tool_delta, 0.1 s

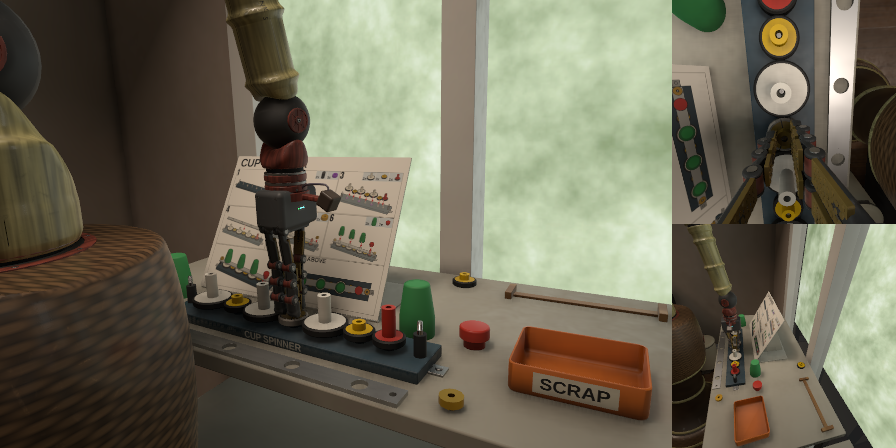R -79 276 725, 0 100 0, -54 0 -84, 17. Camera 338, -1 21 98, 100 4 0

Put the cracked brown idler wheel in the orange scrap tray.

R500499490500500500494
